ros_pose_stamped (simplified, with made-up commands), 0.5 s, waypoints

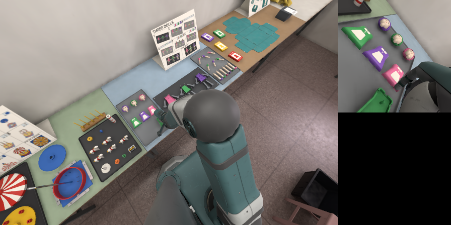R 109 485 850, 13 0 -99, -6 100 -1, 53, tips 15 0 124, 15 93 125, 6 44 74. Base. Head 53 66. Camera -25 221 1601, 24 33 -91, 80 -60 0
pose: {position: {x: 0.1087, y: 0.4846, z: 0.8499}, orientation: {x: -0.028, y: 0.997, z: -0.001, w: 0.065}}
gripper: {position: 0.0529}
thumb: {thumb_x: 0.0154, thumb_y: 0.0005, thumb_z: 0.1244}
index: {index_x: 0.0150, index_y: 0.0931, index_z: 0.1252}
middle: {middle_x: 0.0062, middle_y: 0.0436, middle_z: 0.0742}
base: {forward: 0.0000, left: 0.0000, turn_left: 0.000}
head: {pan: 0.930, tilt: 1.151}

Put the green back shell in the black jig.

pose: {position: {x: 0.1072, y: 0.4841, z: 0.8199}, orientation: {x: -0.028, y: 0.997, z: -0.001, w: 0.065}}
gripper: {position: 0.0534}
thumb: {thumb_x: 0.0155, thumb_y: 0.0002, thumb_z: 0.1243}
index: {index_x: 0.0150, index_y: 0.0936, index_z: 0.1252}
middle: {middle_x: 0.0063, middle_y: 0.0437, middle_z: 0.0735}
base: {forward: -0.0002, left: 0.0000, turn_left: 0.001}
head: {pan: 0.929, tilt: 1.150}
